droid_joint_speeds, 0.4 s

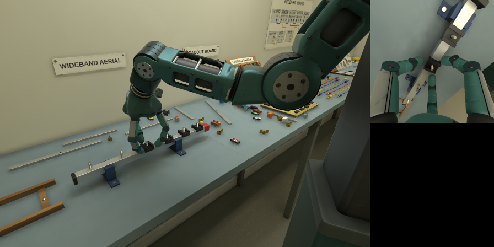R joints -95 21 81 -23 -70 -144, 79 474 65, 0 -1 -100, -49 -87 1, 44, tips 0 -30 152, 26 15 152, -27 15 153. Torso joints 799. Base. Camera -344 186 368, 84 34 -44, 37 -93 0

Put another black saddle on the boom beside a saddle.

[0.00, 0.05, 0.36, 0.05, -0.36, -0.16, 0.70, 0.000, 0.000, 0.000, 0.000, 0.000, 0.000, 0.000, 0.000, 0.000, 0.000, 0.000, 0.000, 0.000]
